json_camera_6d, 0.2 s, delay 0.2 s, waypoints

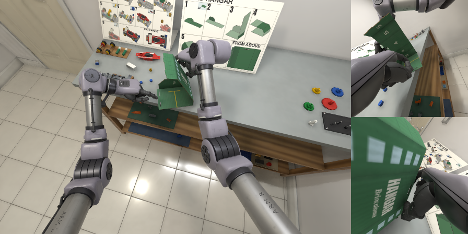R 33 -210 695, -10 34 93, -69 -70 18, 24, tips 16 20 109, 23 73 110, 5 44 75, -11 40 66, -27 38 59. L -147 -74 694, 37 41 84, -91 35 23, 0, tips 33 -78 95, 26 -110 121, 5 -40 64, -11 -37 59, -27 -36 55. Base. Head -3 64. Camera 1401, 0 -44 -90
{"right": {"position": [0.033, -0.210, 0.695], "rotation": [-0.721, 0.622, -0.305, -0.685, -0.705, 0.183], "gripper": 0.024, "thumb": [0.016, 0.020, 0.109], "index": [0.023, 0.073, 0.110], "middle": [0.005, 0.044, 0.075], "ring": [-0.011, 0.040, 0.066], "little": [-0.027, 0.038, 0.059]}, "left": {"position": [-0.147, -0.074, 0.694], "rotation": [0.203, 0.842, -0.500, -0.907, 0.354, 0.228], "gripper": 0.000, "thumb": [0.033, -0.078, 0.095], "index": [0.026, -0.110, 0.121], "middle": [0.005, -0.040, 0.064], "ring": [-0.011, -0.037, 0.059], "little": [-0.027, -0.036, 0.055]}, "base": [0.000, 0.000, 0.000], "head": [-0.054, 1.118]}

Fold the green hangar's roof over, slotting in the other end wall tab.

{"right": {"position": [0.033, -0.209, 0.694], "rotation": [-0.721, 0.620, -0.309, -0.684, -0.709, 0.173], "gripper": 0.023, "thumb": [0.015, 0.020, 0.109], "index": [0.023, 0.073, 0.110], "middle": [0.005, 0.044, 0.075], "ring": [-0.011, 0.040, 0.066], "little": [-0.027, 0.038, 0.059]}, "left": {"position": [-0.142, -0.071, 0.710], "rotation": [0.220, 0.839, -0.498, -0.903, 0.368, 0.221], "gripper": 0.000, "thumb": [0.033, -0.078, 0.094], "index": [0.026, -0.110, 0.121], "middle": [0.005, -0.040, 0.063], "ring": [-0.011, -0.037, 0.060], "little": [-0.027, -0.036, 0.055]}, "base": [0.000, 0.000, 0.000], "head": [-0.069, 1.119]}
